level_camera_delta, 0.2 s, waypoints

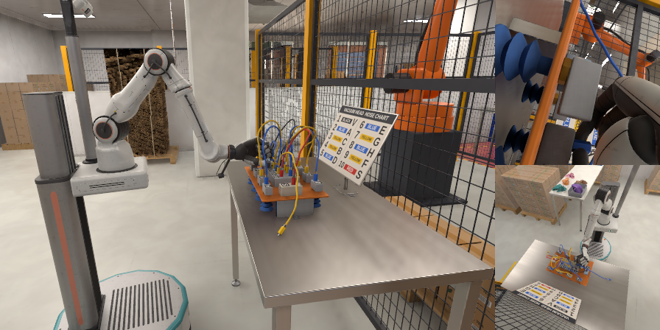R 121 361 1265, 90 28 -34, 40 -21 89, 0, tips 19 53 152, 26 79 157, 9 64 89, -14 61 79, -32 59 72. Base. Camera 1368, 0 28 96, 100 1 0

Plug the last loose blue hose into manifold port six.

R503509496500500500501t508522490i505477486m500500500r500500500l501500500 B500500500
